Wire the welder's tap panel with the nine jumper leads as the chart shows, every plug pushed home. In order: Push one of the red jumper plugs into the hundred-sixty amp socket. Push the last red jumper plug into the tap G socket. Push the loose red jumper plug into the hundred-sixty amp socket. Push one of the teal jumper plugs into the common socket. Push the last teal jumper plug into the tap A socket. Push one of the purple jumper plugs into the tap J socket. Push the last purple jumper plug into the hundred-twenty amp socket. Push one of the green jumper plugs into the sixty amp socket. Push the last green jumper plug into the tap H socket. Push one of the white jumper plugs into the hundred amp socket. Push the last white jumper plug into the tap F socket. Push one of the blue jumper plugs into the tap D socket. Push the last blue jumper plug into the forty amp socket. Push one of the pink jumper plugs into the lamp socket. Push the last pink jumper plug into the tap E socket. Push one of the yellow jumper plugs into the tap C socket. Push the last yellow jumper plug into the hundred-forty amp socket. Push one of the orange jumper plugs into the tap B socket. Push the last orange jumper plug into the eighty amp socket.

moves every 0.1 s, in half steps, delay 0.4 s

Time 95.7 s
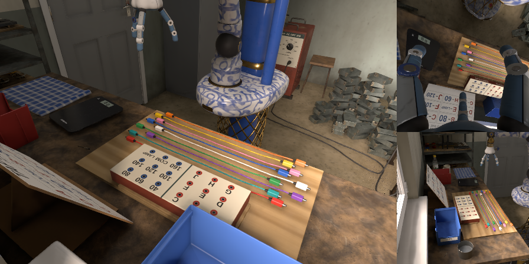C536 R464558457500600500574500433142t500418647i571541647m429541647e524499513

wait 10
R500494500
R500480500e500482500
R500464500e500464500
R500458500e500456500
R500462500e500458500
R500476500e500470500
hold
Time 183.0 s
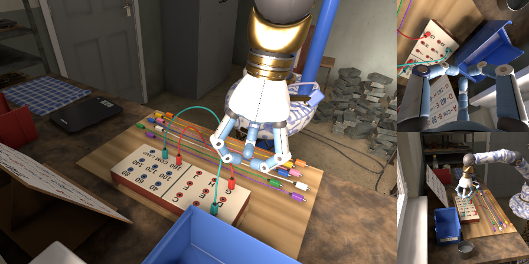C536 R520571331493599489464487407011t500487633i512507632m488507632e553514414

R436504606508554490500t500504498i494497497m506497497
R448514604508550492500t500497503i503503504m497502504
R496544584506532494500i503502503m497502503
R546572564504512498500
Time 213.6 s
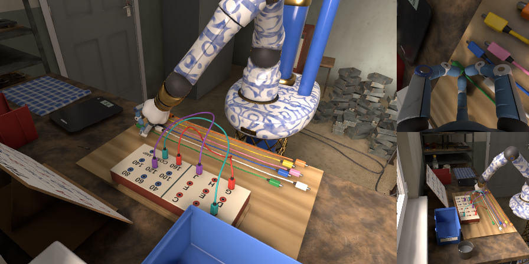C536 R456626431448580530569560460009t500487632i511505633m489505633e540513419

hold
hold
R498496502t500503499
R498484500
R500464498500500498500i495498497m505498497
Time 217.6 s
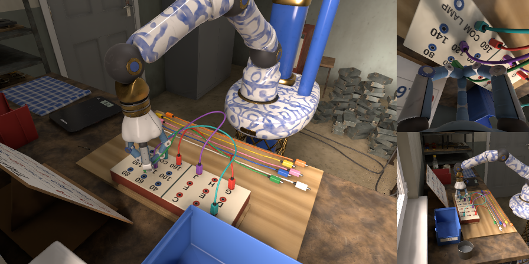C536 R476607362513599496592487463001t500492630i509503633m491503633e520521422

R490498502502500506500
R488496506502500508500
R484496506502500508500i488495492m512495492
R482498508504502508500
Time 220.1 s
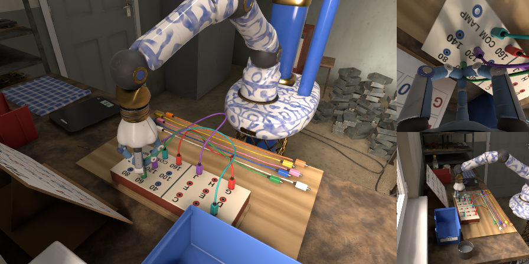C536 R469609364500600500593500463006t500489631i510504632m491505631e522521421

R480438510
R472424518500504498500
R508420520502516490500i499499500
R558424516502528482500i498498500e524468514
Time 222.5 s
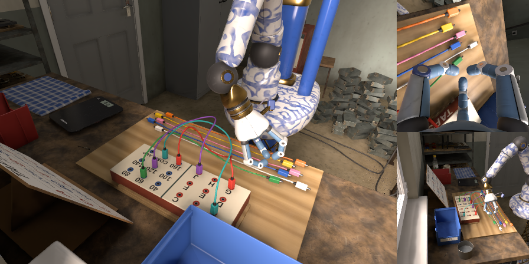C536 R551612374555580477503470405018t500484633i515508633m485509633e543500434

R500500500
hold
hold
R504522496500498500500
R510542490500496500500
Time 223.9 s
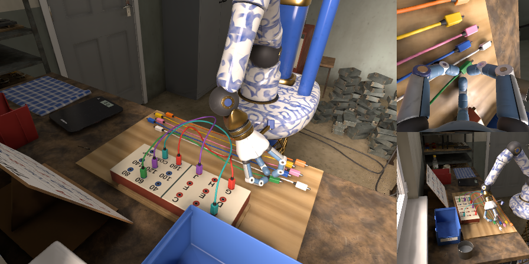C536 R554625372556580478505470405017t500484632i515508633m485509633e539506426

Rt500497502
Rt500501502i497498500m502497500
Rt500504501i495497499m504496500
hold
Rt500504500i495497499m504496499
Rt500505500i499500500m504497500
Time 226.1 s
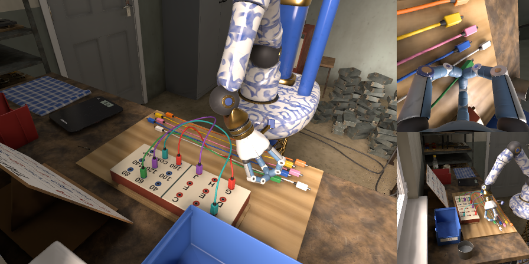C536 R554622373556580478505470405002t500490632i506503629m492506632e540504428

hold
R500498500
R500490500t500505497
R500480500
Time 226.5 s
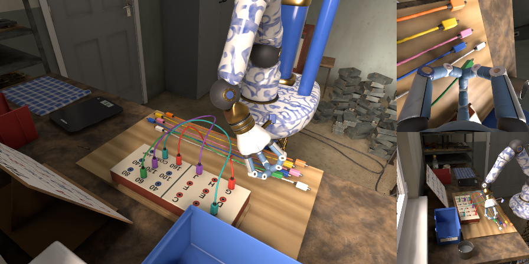C536 R554620373556580477505470405002t500490632i505503630m492506633e541503430

R498462500
R494446500502502504500
R484426498506508510500
R472410494510514514500t500506496i496498497m508494494
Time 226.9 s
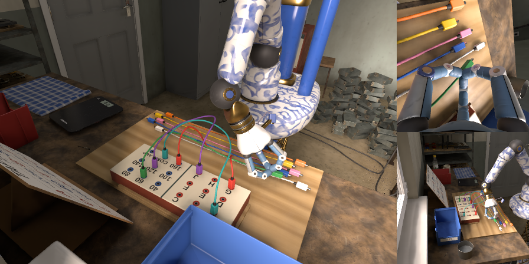C536 R554618372556580478505470405001t500490632i505503630m492506633e541502431

R460400492514518518500i495497497m509494494
R450400492518520522500t500507496i494497496m510493493
R432414488520524526500t500507495i493496495m510493492
R414432484522526530500t500508495
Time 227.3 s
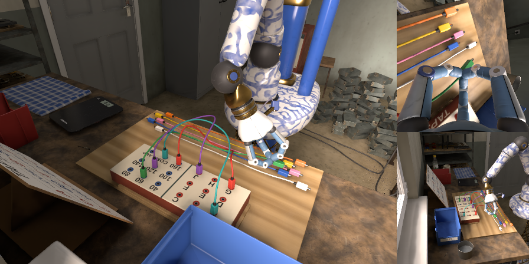C536 R550602372549584478501474403001t500491632i505503630m492506633e548495441

R398460482524526532500
R394492480524526532500
R404534480526524536500e500534430
R426568484530518538500e508542418
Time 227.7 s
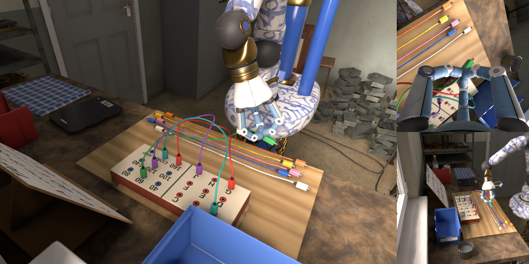C536 R537585370531593482490485402001t500491633i505503630m492506633e552492446

R460580490526510532500e514542426
R486580496522504524500
R498566498516500518500
R500548498510500512500
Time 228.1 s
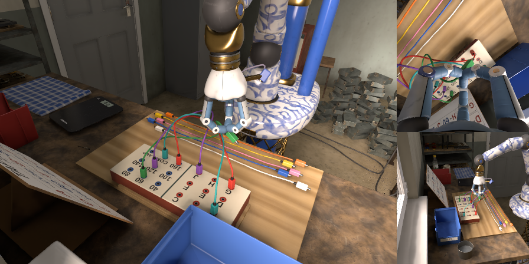C536 R516587366505600497474499403001t500491633i505503630m492506633e552499433

R500528500506500506500t500507496i494497496m509493493
R502512500t500506496i496497497m508494494
R502504500500498502500
hold
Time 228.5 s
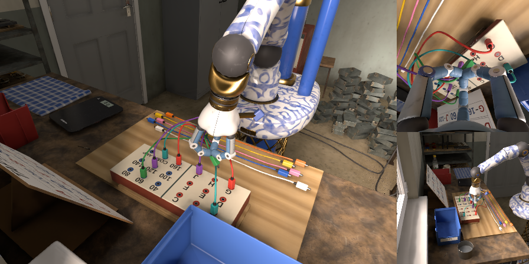C536 R512602366489599512470508405001t500491633i505503630m492506633e555506422

Ri495497497
hold
hold
hold
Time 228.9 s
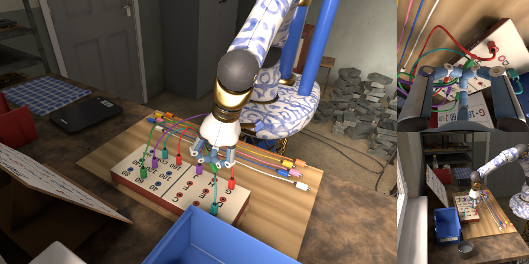C536 R512605366487598514471509405001t500491633i505503631m492506633e555507421

hold
hold
hold
hold
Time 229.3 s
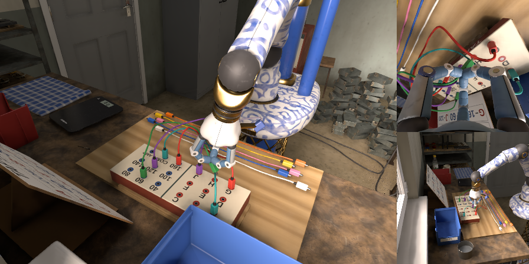C536 R512605366487598514471509405001t500491633i505503631m492506633e555506421

hold
R498506502
R496514502498500500500
R492518498
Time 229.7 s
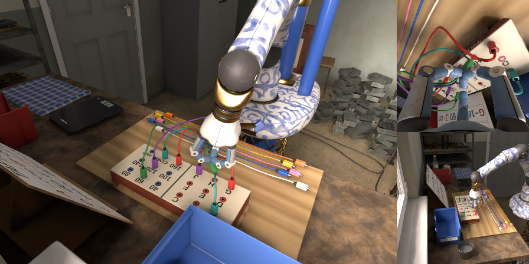C536 R512605366487598514471509405001t500491633i505503631m492506633e555506421

R490516498
R492514498
R494510498
R498502496496500498500
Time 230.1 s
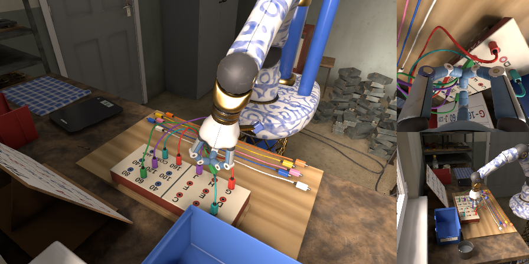C536 R511607366487598513471508405001t500491633i505503631m492506633e555507420

R504498494494500496500m509493493
R510496492492500492500t500507495i494496495m510493492
R512496490492500490500t500508495i493496495
R514498490490500490500t500508494i493496494m511492491
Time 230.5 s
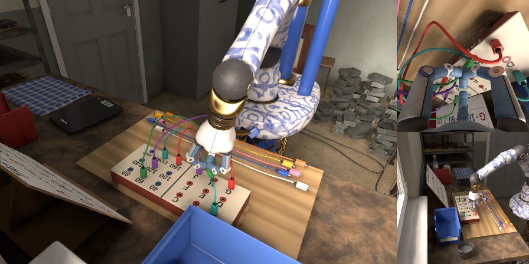C536 R510609365488599512471508405001t500491633i505503631m492506633e553508420

R514500488490500490500
R514502490492500490500
R514504490492500492500
R510504494494500494500
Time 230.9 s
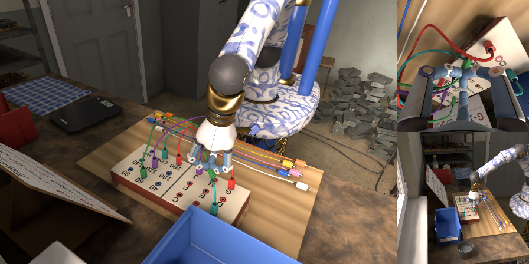C536 R512608363494600506471504404000t500491633i505503631m492506633e552507422

hold
hold
hold
R506504498
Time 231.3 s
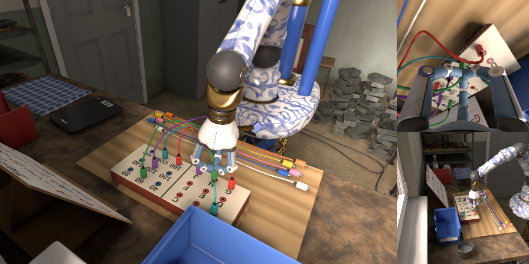C536 R514608361499600500471500404001t500491632i505503631m492506633e550506423

R508506498
R506510498
R502514500
R502518500
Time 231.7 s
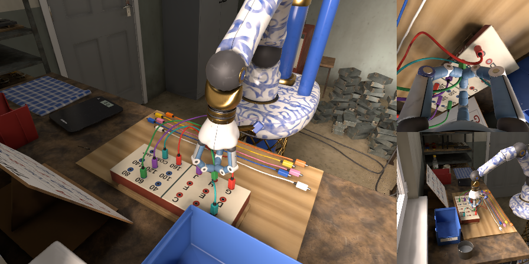C536 R515608361499600500471500404001t500491632i505503631m492506633e550506423

R502522500
R502524500
R502524500
R500524502
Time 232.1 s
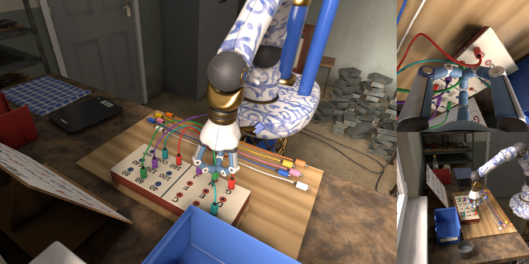C536 R515608361499600500471499404001t500491632i505503630m492506633e550506423

hold
hold
hold
R500510500t500512493i487493491m516489487
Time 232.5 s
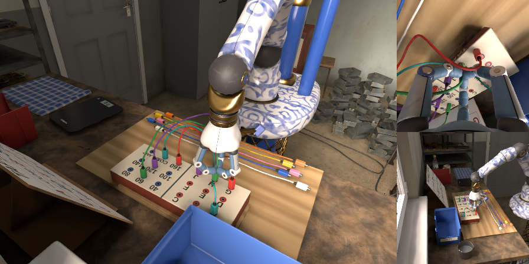C536 R516610361499600499471499404003t500490632i507504630m492507633e550506422

R500504500t500515490i483491487m519487483
R500502500m520487482
R500500500i483490486
R500496500
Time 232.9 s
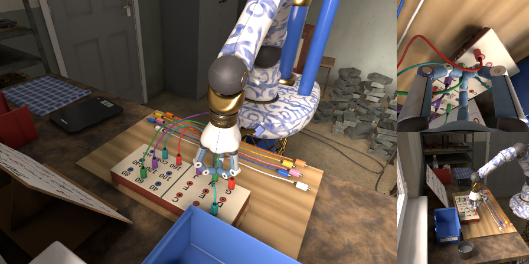C536 R516610361499600500471499404003t500490632i507504630m492506633e550506423

R500492500
R500484502
R502478502500500502500i484491486m518488482
R510470500500500512500t500516487i483490483m520487480
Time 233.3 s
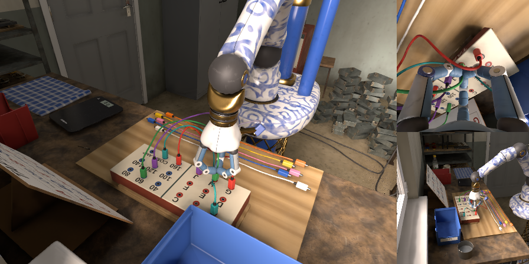C536 R516609361499600500471500404002t500491633i506503631m492506634e550506423

R518472500502500526500t500515489i484491486m518488483
R524476500502500534500t500512491i487493489m515490486
R530480498502500536500t500514490i486492488m517489485
R532488498502500536500t500515488i484491485m518488482
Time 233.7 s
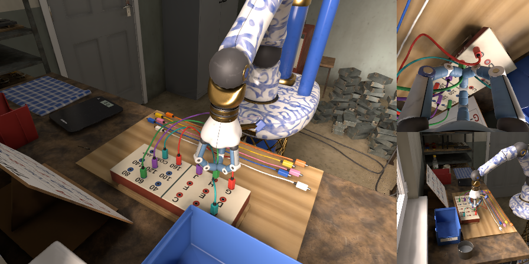C536 R517604361493600500471498404001t500491634i506503632m493506634e553504425

R528496498502500530500t500516487i483490483m520487480
R512502500500500504500i482490483
R496508502500500478500t500515488i484491485m518487482
R484510500500500466500t500514489i486492487m517488484
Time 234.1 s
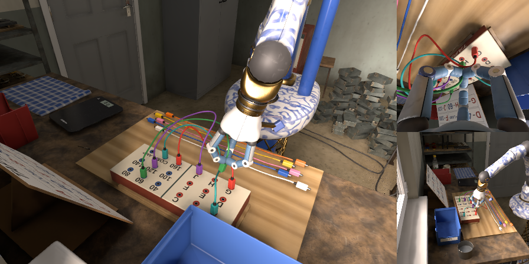C536 R522601361471596501473492404001t500491634i506503632m493506634e565501428

R482510500498500462500t500515488i484491485m518488482
R482508500498500464500t500516487i482490483m520487480
R484508500498500470500
R492506500498500482500
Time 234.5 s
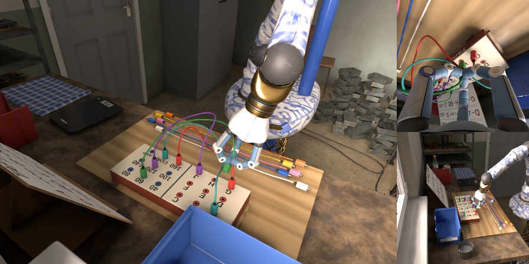C536 R522602361479598501472495404001t500491634i506503632m493506634e562502427

Rt500515488i484491485m518488482
Rt500512491i487493489m515489486
hold
hold
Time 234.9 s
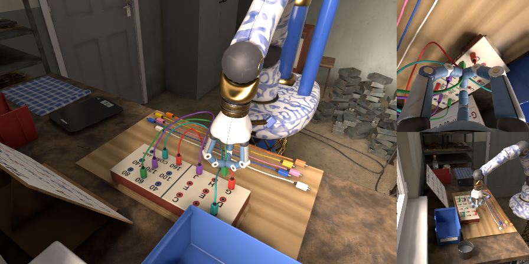C536 R520604361500600500471500404001t500491634i506503632m493506634e553503426

hold
R496504502
R492508502
R492510502
R492508500
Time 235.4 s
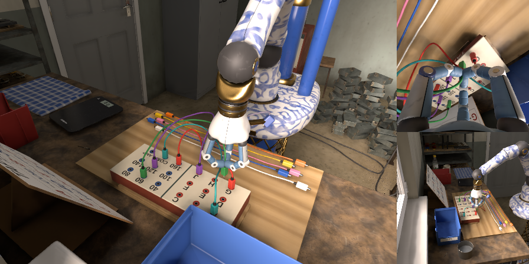C536 R520604361500600500471500404001t500491634i506503632m493506634e553503426

R488506500
R484502502
R482500502
R484500502
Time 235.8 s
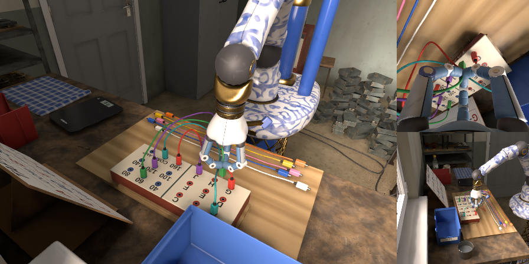C536 R519605361500600500471500404001t500491634i506503632m493506634e552504425

R490504500
R494504500
R494506498
R496508498
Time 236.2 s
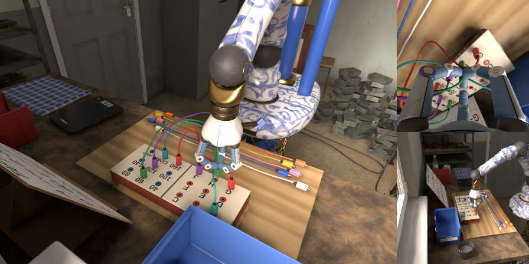C536 R515606361500600500471500404001t500491634i506503632m493506634e550505425

R500508500
R504506502t500513490i486492488m516489485
R506506500t500514488i485491486m518488483
R506506500t500516487i483490484m519487481
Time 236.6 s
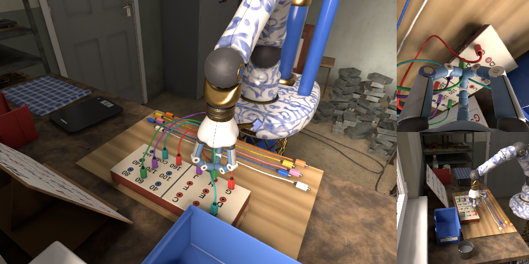C536 R514607361500600500471500404001t500491634i506503632m493506634e549505424

Ri482490483m520487480
hold
R502504500
hold
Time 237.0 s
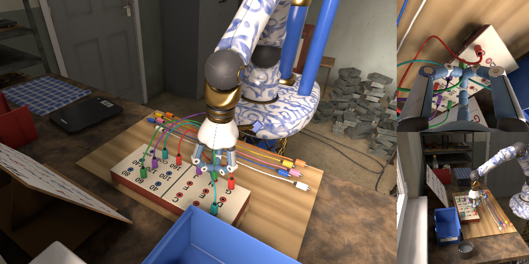C536 R514608361500600500471500404001t500491634i506503632m493506634e550505424

R502506500
R504510500
R506514500
R504518500
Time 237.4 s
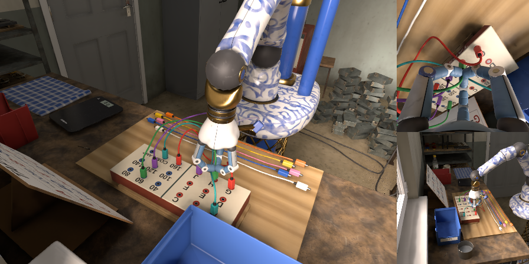C536 R515608361500600500471500404001t500491634i506503632m493506634e550505424

R502522500
R502524502
R502522502
hold
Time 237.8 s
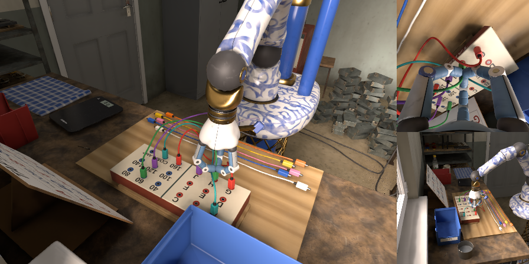C536 R515608361500600499471499404001t500491634i506503632m493506633e550505424

R502522500
hold
hold
R504510500i483490485m519487482
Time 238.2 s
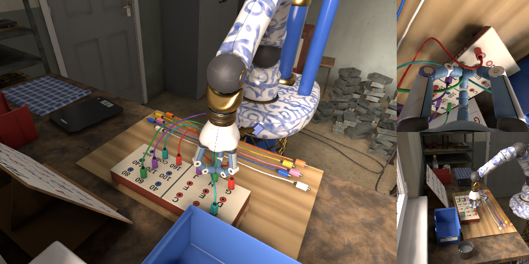C536 R515609361499600499471499404001t500491633i506504631m493506633e550506423

R504500500t500509492i490494491m512491489
R504498500t500499497i501501498m500498496
R502496500t500493499i508505501m493502499
R502492502t500492499i509506501m492503499
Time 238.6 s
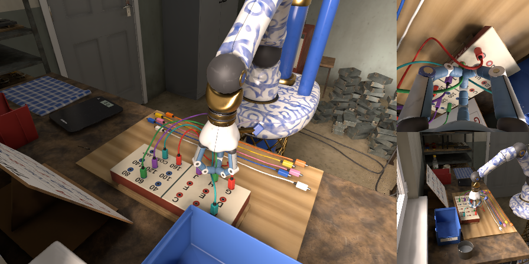C536 R515609361500600499471499404001t500491633i506504632m493506633e550506423

R502486502t500492500i509505502m492503501
R500472500t500497500i504502501m497502501
R502454498
R512436488t500501500
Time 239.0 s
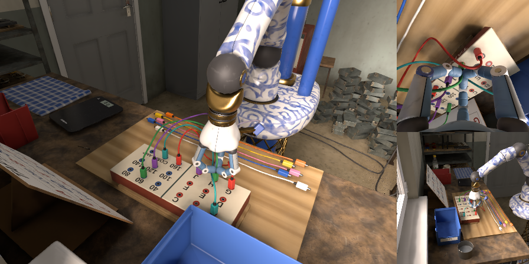C536 R515609361500600500471500404011t500486632i511507632m488507632e550505424

R522424478502498500500i499500500
R524424480508488502500
R516432496514476504500
R486450538520464506500
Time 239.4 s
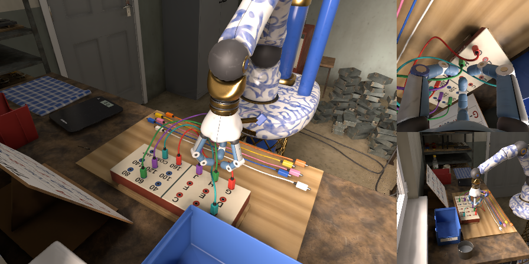C536 R516599360500600499471499404019t500483632i515509633m485509632e551503427

R454468578524454508500e502482526
R438480600526450510500
R436488604528450510500
R434498604528450510500
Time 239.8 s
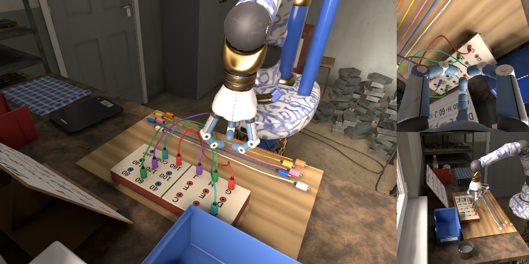C536 R518584361496600508488508401018t500483632i514509632m485509632e553501429

R434506604528450510500
R436518602530450510500
R438532600528450510500
R440548596526452510500
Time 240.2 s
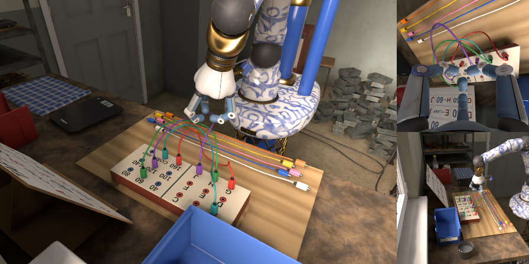C536 R502582386481595524527528408018t500483632i514509632m485509632e552496437

R444558594524456510500
R448568588524458510500
R450576582522460510500
R462578564516468508500
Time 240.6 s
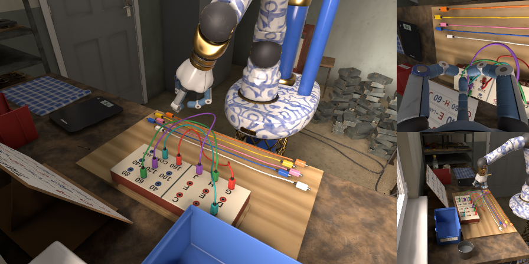C536 R489588405466589531552545428018t500483632i514509632m485509632e552493445

R476574544512478504500
R488560524506488502500
R496544510502494502500
R500528504
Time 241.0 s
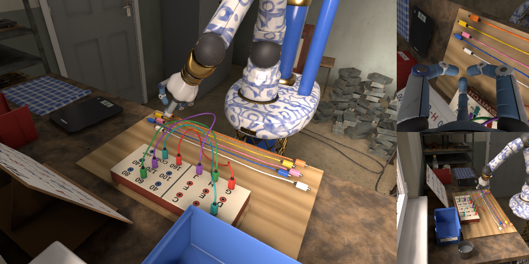C536 R478603422452581532566558452018t500483632i514509632m485509632e549494442

R500512502
R500504500
hold
R500500500
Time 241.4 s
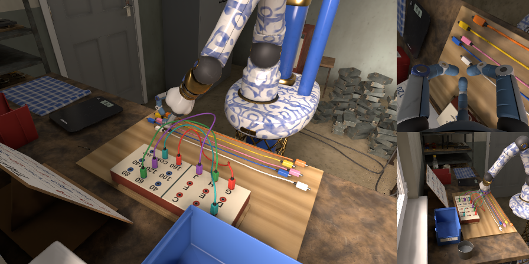C536 R476613425449580532568560458018t500483632i514509632m485509632e547498435

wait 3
R492522506
R484542512500498500500e492526462
R484544512
R492534506
